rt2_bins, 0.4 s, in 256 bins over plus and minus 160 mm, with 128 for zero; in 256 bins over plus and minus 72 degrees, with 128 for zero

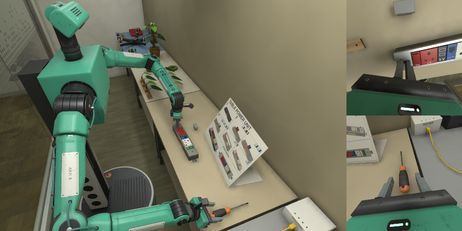R 579 -516 59, 82 13 -56, 17 -99 1, 60. L 520 96 60, -1 0 -100, -23 -97 0, 7. Base. Camera 362 -911 942, 10 78 -62, 99 -16 -4

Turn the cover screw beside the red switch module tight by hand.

0 128 128 128 128 128 128 116 127 128 126 128 129 114 255 128 128 128
